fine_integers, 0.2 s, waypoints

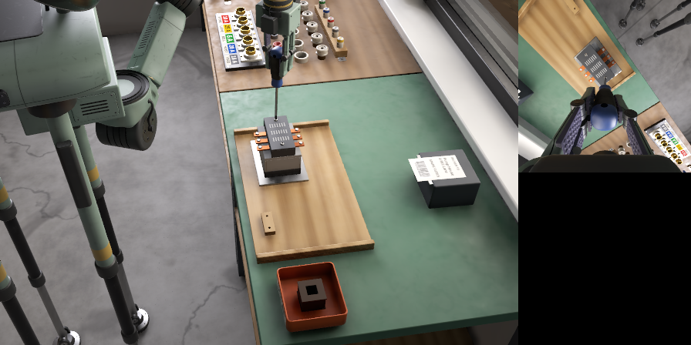R 587 -14 271, 0 0 -100, -66 75 0, 31. Base. Camera 219 -1094 1012, 20 69 -69, 96 -30 -1
58673,-1389,27056,-11108,29353,-19,3072,0,0,0

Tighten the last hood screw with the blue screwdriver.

58691,-1656,26856,-3087,31275,21,2163,-2,-1,0
